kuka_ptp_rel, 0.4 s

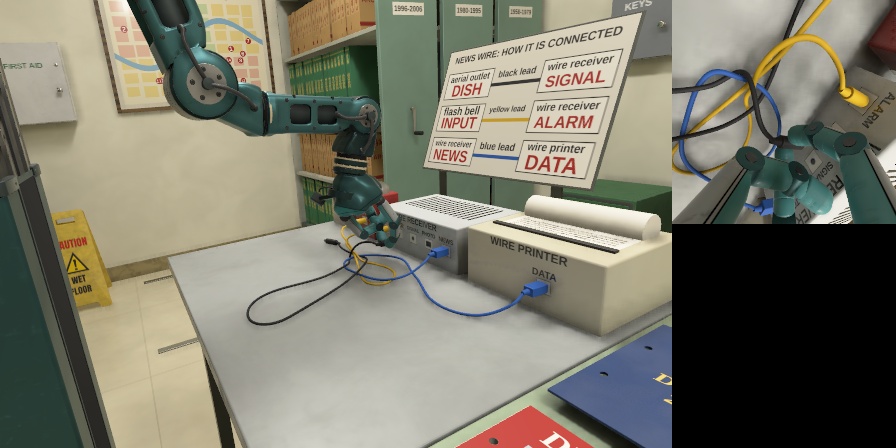R joints -1 8 76 1 -98 3, 455 6 40, 43 -1 -90, 90 -3 43, 20, tips 0 28 103, 11 7 150, -11 6 150. Torso joints 838. Base. Camera 40 -635 298, 43 86 -27, 88 -47 -8

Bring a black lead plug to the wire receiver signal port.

PTP_REL {A1 0.95, A2 -0.11, A3 0.78, A4 -0.71, A5 -0.50, A6 -0.96}
GRIP(5.2)
